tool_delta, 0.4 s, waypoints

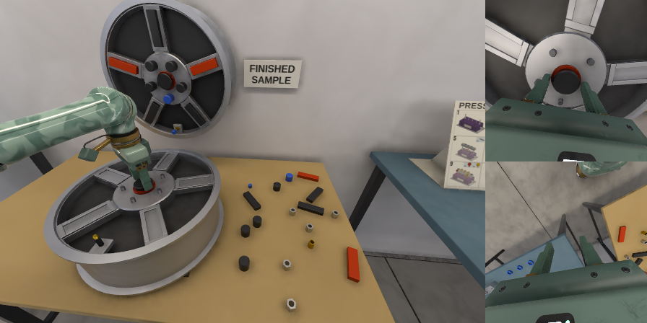R 494 246 18, 0 100 1, -93 0 36, 50. L -286 341 403, 0 100 0, -75 0 66, 60. Base. Head 21 34. Camera 528, 0 56 83, 100 0 0

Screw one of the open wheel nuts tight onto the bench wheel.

R500500500 L481452473500500495496 B500500500 E500500
